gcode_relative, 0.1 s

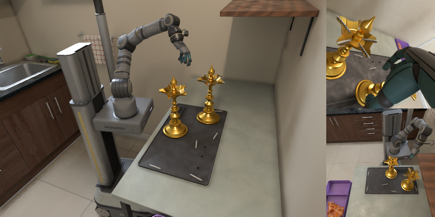R 398 49 290, 0 0 -100, 59 -81 0, 33, tips 13 7 95, 13 69 92, 5 37 63. Base. Camera 520 -917 660, -21 82 -54, 98 21 -6

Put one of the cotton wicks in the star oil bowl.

G91 G1 X8.1 Y15.3 Z-15.2 A0.7 B0.0 C-4.8 S19.3
M100 (thumb) 0.6 4.7 -0.1
M100 (index) 1.0 -3.0 -0.3
